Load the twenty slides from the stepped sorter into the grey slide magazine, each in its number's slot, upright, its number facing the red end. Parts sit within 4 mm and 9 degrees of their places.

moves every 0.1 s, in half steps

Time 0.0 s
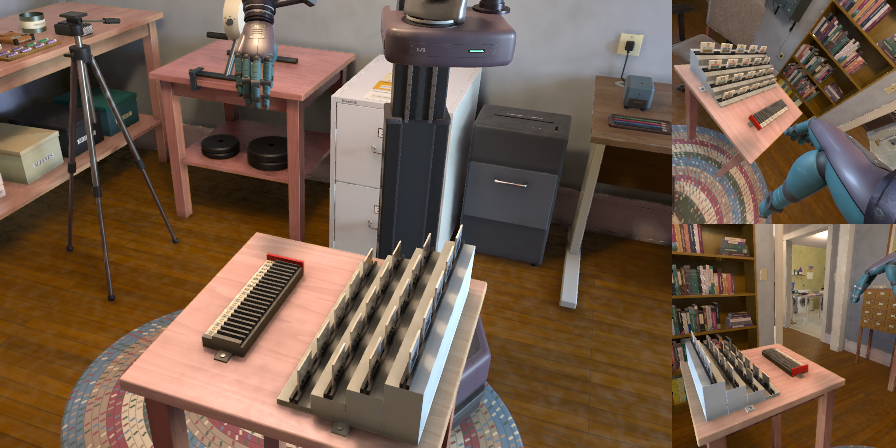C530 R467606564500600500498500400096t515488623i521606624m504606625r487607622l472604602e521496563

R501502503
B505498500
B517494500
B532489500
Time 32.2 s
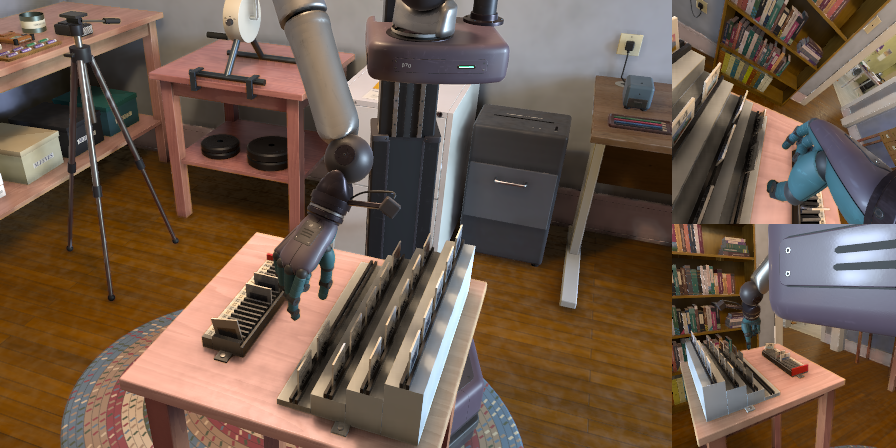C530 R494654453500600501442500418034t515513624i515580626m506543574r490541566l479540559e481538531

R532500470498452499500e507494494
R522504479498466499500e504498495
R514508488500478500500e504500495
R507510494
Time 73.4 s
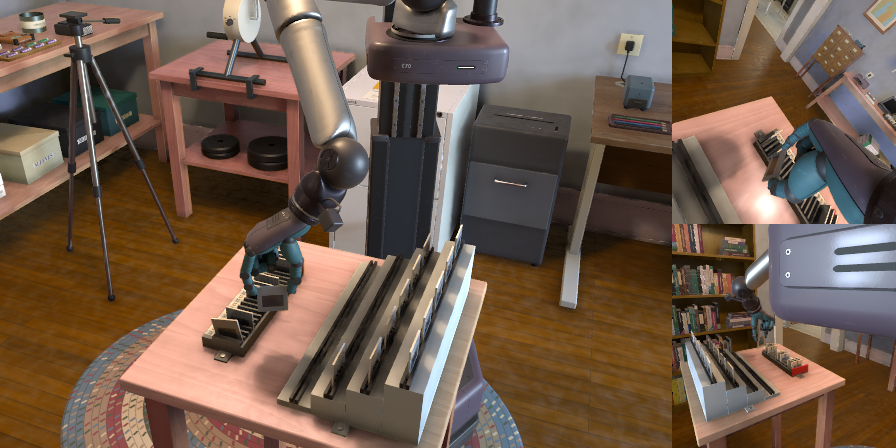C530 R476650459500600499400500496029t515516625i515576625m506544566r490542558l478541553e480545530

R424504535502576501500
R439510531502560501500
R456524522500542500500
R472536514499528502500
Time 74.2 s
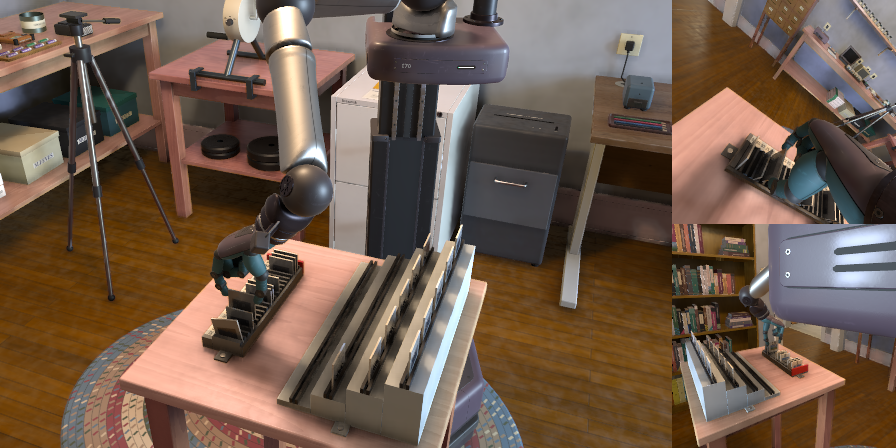C530 R464658465500600500406500535029t515516625i515576625m506544566r490542558l478541553e481556529

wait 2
Rt501509499i501492499
R502502501t501512498i501489498m500500499r500501499l500501499
R502506501m500500498r500501498l500501498
R502510501
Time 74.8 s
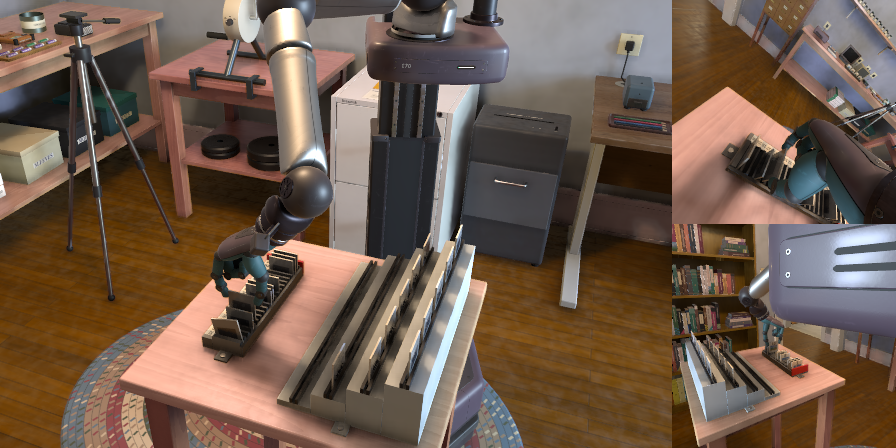C530 R464659464500600500406500535029t515517624i515576625m506545564r490542557l478541552e481556529

R502512501m500501498r500501499
R501514503
R499514502
R499514502
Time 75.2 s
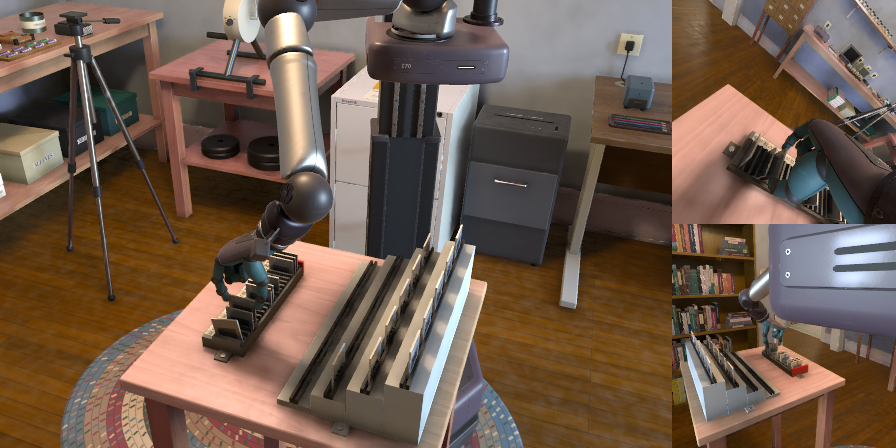C530 R464661464500600500406500535029t515517624i515576625m506545563r490543556l478542551e481558528

R500514500
R502514501
R502516501
R501516503
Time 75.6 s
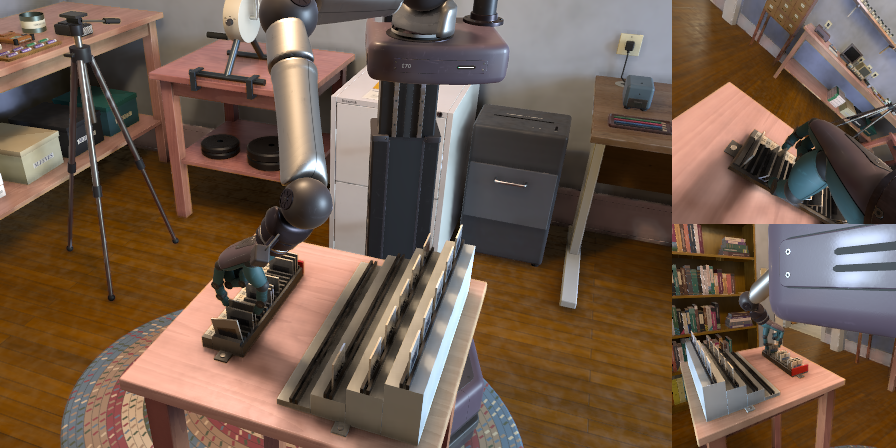C530 R464663464500600500406500535029t515517624i515576625m506545563r490543556l478542551e482559528

R501516503
hold
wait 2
Rt500510499i501491499
R502498501t500504500i500496500
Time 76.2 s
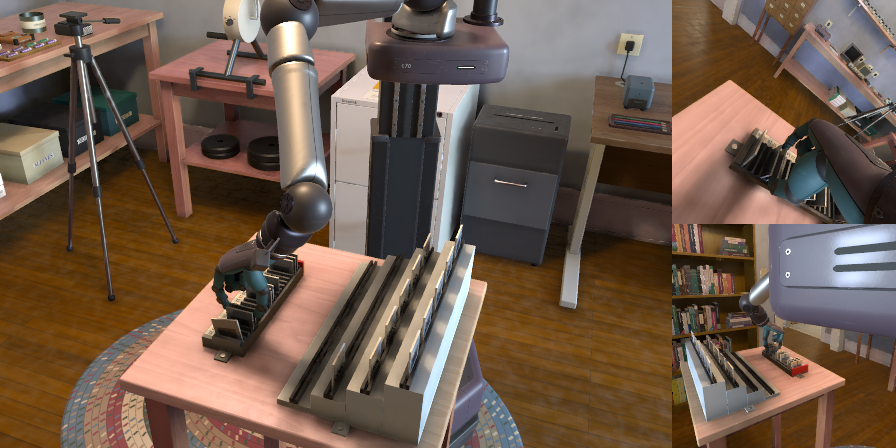C530 R464665464500600500406500535029t515517624i515576625m506545563r490543556l478542551e482561527

R502488501t500499500i500501500
R504476500500496500500t500497500i500503500
R513456490500486500500t500497500i500503500
R527442477500472500500
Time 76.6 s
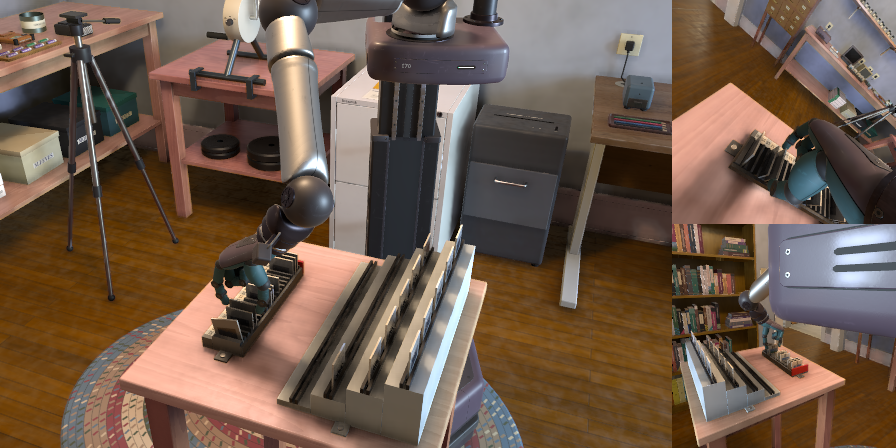C530 R465661464500600500405500532033t515514624i515579625m506545563r490543556l478542551e482558528

R546432459500450500500m500499503r500499502l500499501
R563432444500432500500m500498507r500498504l501497503
R575444432500418500500m500498507r500497504l501498505e507444499
R585460423500408500500m500499507r500499506l501499503e508462497
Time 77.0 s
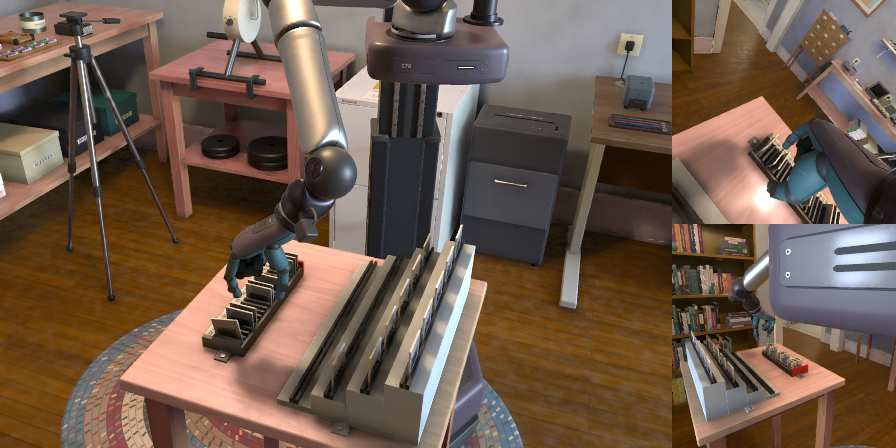C530 R474650455500600500400500497034t515513625i515580625m506543569r490541560l478539554e482547528

R589478418500402500500m500500505l500500502
R590490417498402499500r500500504l500500502
R587498422498404499500
R581500426498410499500r500500502l501500502
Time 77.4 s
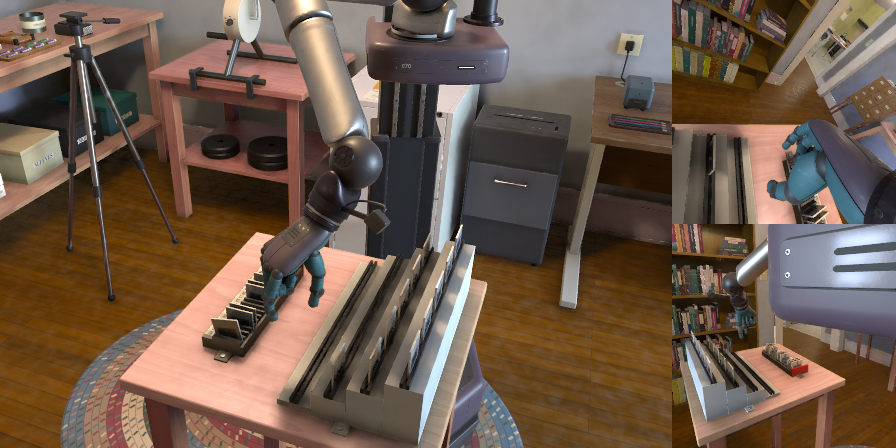C530 R489647440500600501418500443034t515513625i515580625m506543574r490540565l478539557e484544526

R574500434497420501500l501500502
R564500442497430501500r500500501e508510491
R551502452498442499500
R540502463498454499500l500500501
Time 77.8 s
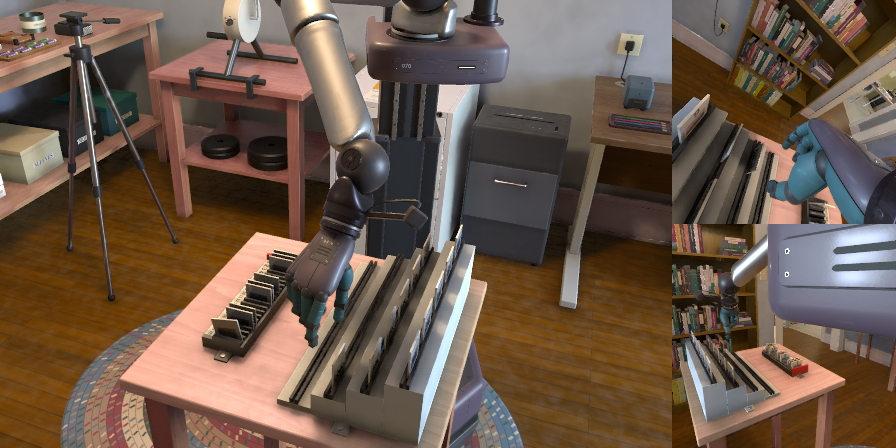C530 R501647430499600500451500413034t515513625i515580625m506543574r490540566l479539559e486546524

R528506475498468499500
R517508486498480499500
R509510495500490500500
R503510499
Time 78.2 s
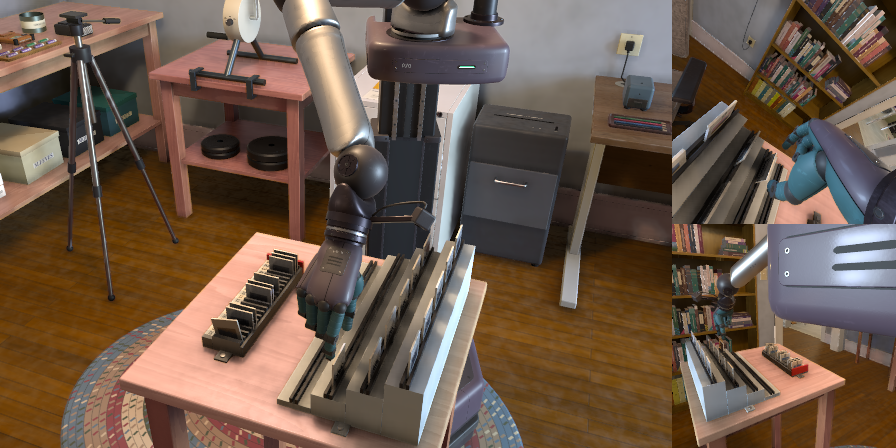C530 R505648426500600500465500406034t515513625i515580625m506543574r490540566l479539560e488547522

hold
hold
hold
hold
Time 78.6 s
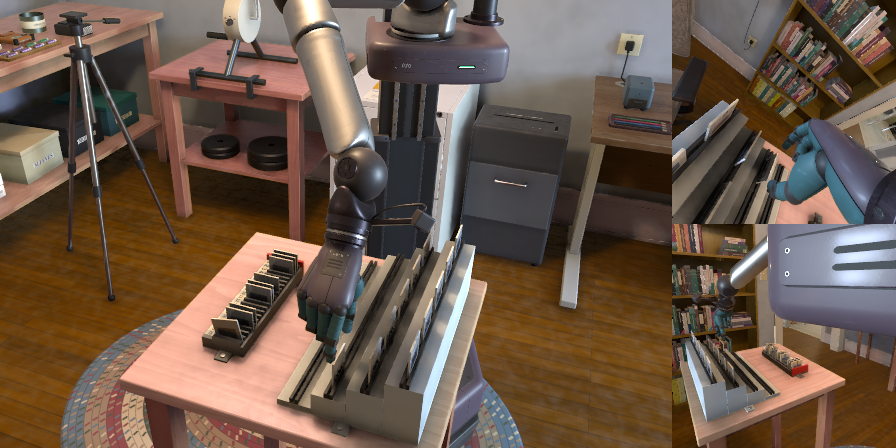C530 R505648426500600500465500406034t515513625i515580625m506543574r490540566l479539560e488548522

hold
R501512503
R501522503
R501532503
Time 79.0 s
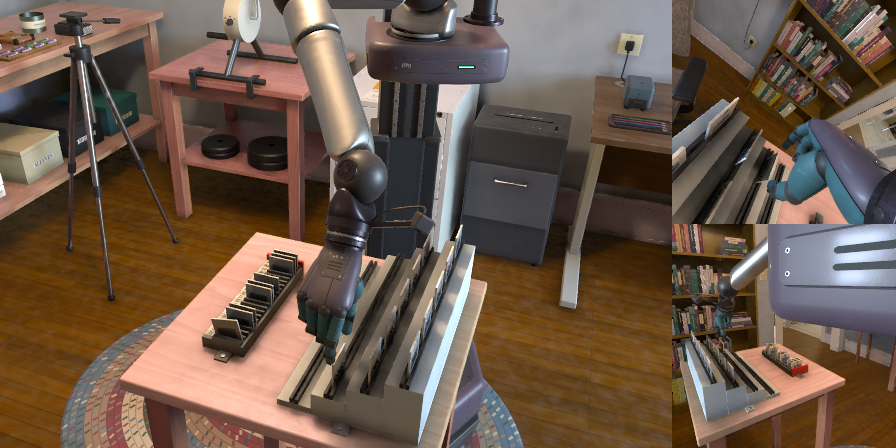C530 R505650426500600500465500406034t515513625i515580625m506543574r490540566l479539560e488549522

R499536502
R499532502
R501524503t500505500i500495500
R502512501
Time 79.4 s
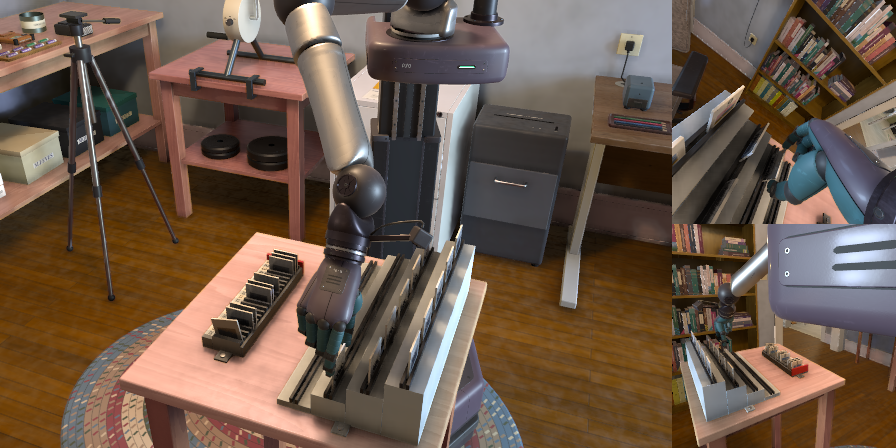C530 R505655426500600500465500406033t515514625i515579625m506543574r490540566l479539560e489553521

Rt500505500i500495500
Rt500502500i500498500
R499500502t501506499i501494499m500500498r500500497l500501498
R498492504500502500500m500500497l501500497
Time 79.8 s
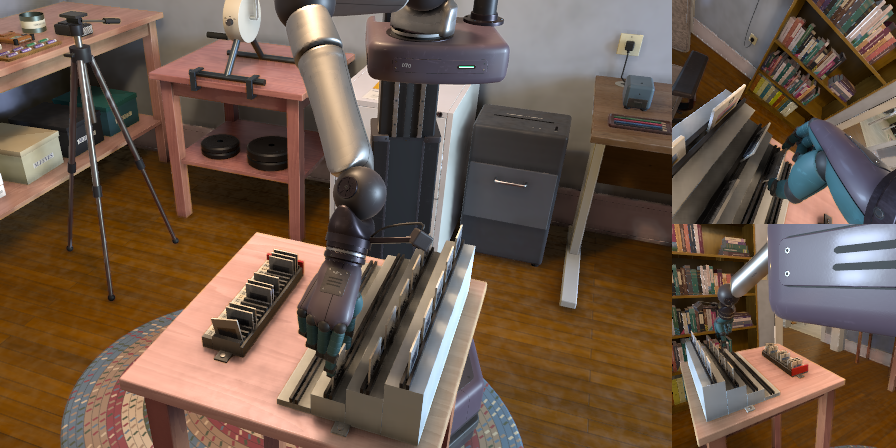C530 R505656426500600500465500406030t515515625i515576625m506543573r490540566l479539559e489553521

R495482507500506500500t501508499i501493499m500500497r500500497l501500497
R481472518500520500500t500507499m500500497r500500497l501500498e486480513
R465468531500538500500m500500497r500500497l500500498e481476518
R442476549500562500500m500500497r500500497l500500498e481478518
